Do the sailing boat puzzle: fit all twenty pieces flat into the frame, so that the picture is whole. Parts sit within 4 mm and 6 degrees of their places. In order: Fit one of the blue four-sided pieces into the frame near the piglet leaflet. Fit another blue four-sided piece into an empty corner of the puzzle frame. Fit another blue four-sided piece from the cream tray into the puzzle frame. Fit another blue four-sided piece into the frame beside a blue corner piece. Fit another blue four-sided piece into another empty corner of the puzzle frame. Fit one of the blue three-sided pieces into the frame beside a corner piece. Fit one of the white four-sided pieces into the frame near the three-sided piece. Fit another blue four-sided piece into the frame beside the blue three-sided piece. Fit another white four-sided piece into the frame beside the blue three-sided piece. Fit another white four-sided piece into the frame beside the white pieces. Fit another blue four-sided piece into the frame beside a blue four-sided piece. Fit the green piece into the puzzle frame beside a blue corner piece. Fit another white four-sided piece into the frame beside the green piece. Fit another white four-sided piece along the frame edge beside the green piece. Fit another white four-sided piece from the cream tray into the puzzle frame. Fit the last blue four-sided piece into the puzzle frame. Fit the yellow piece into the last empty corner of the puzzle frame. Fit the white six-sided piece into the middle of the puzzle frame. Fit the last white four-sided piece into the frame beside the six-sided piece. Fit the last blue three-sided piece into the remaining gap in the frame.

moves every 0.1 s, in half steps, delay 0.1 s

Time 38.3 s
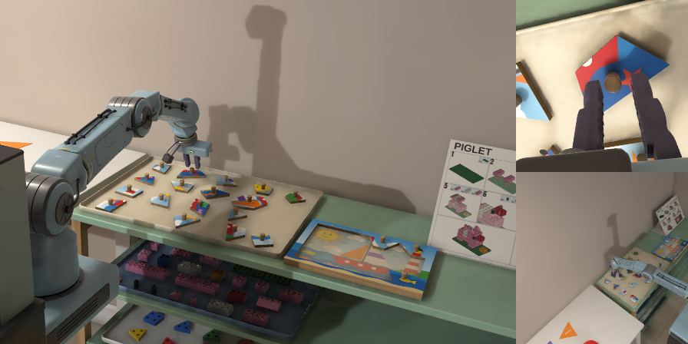C523 R461710737512594532594500466022e429642647

R500514500
hold
hold
hold
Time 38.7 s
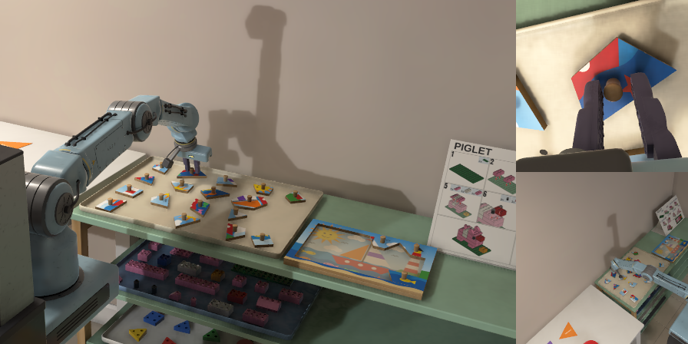C523 R461713737512594532594500465022e429643647

R500500500500500500488
hold
hold
hold
R500494500
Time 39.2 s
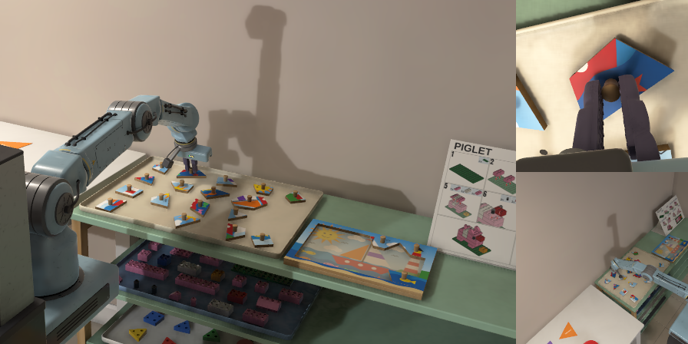C523 R461713737512594532594500465013e429644647

R500484500500500500496
R500468500
R502454498
R508454489
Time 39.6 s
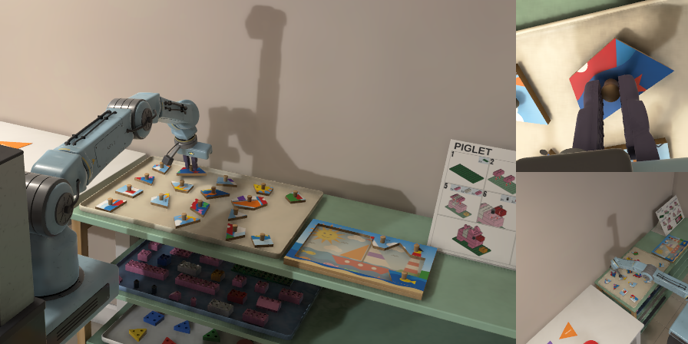C523 R461708737512594532594500465013e429639646

R518462479500502500500
R533476466500504500500
R547490450500506500500
R555498438500508500500
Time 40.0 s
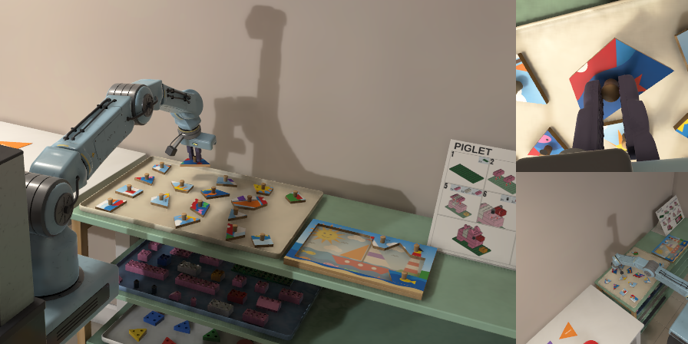C523 R467701731513594532593500463013e432627642

R565498429500508500500
R568498426498508500500
R570500426498508500500
R568500426500508500500
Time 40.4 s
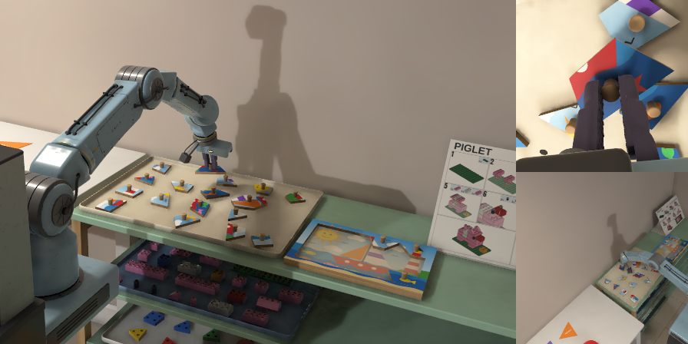C523 R481700716515594530591500458013e440615635

R570500424500510500500
R571498422500510500500
R568498426500508500500
R570500424500508500500
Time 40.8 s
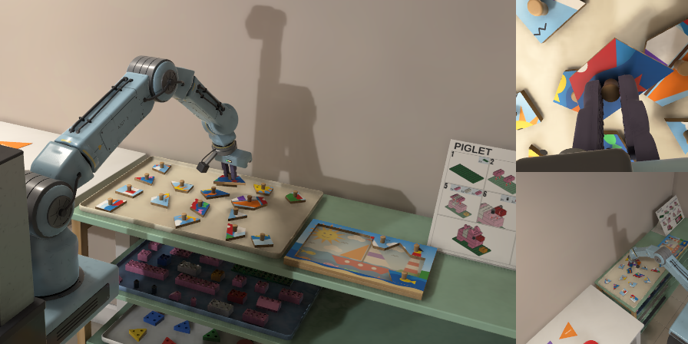C523 R498700697517594529587500451013e449608626

R570500424500510500500
R570500424500510500500
R570498424500508500500
R570498424498508500500
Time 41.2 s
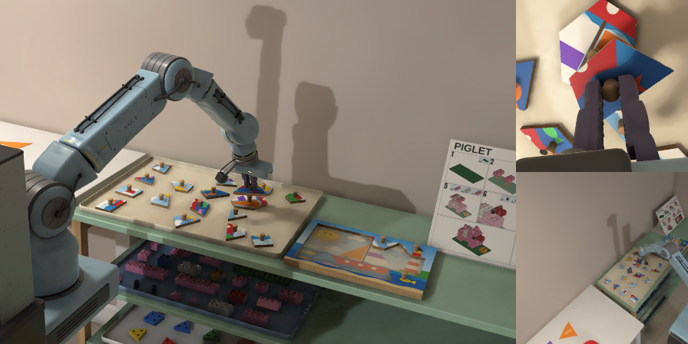C523 R512700682519594528584500445013e459605616

R571500422498510500500
R571500422500510500500
R568500424500508500500
R570500424500508500500
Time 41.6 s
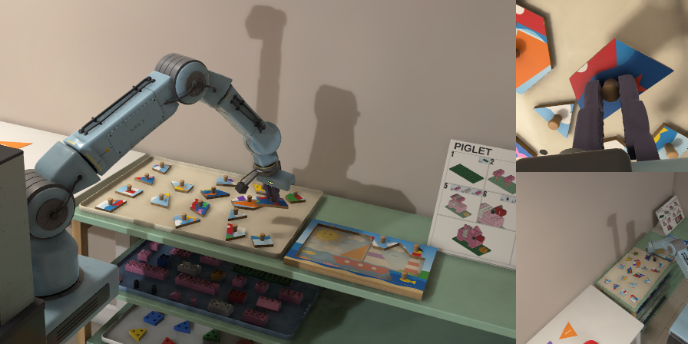C523 R529700662521594526579499439013e468604607

R568500426500510500500
R570498424500510498500
R571498422500508498500
R569500422500508500500
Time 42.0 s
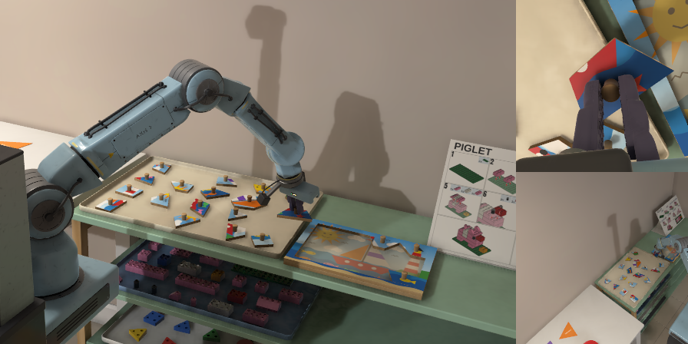C523 R543700648523594525575499434013e476605597

R569500422500510500500
R568500426500510500500
R570500424500510500500
R571500422500508500500
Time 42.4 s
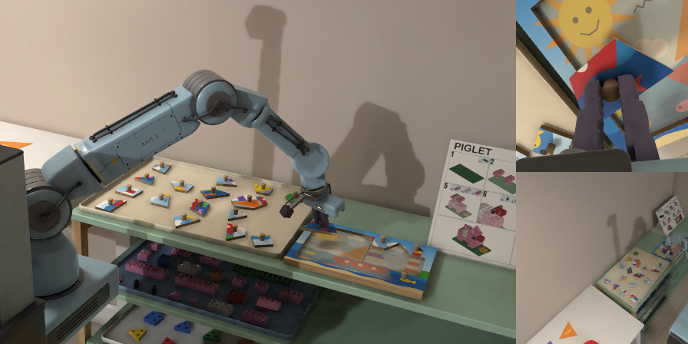C523 R558700630525594523571499429013e484610587

R571498422500508500500
R568500424500510498500
R568500426500510498500
R558502434500508500500
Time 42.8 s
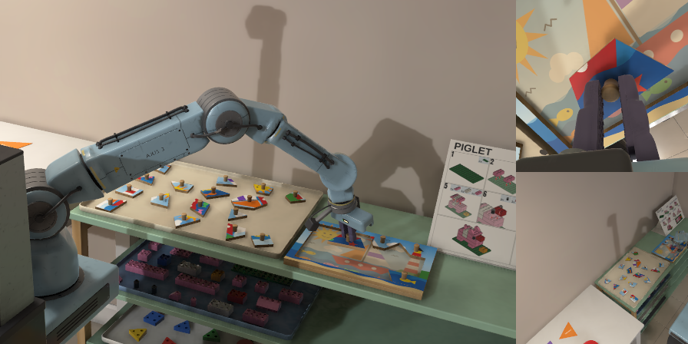C523 R573700613527594522566499424013e491617578

R550506443500506500500
R537508458500504500500
R524510472500504500500
R511510486
